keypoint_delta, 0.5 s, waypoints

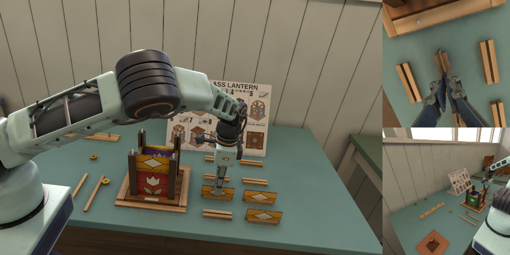R 138 607 649, 0 100 0, 7 0 100, 4. Base. Camera 657, 4 51 86, 100 -8 0

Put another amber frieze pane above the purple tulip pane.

R500491500500500504500500495
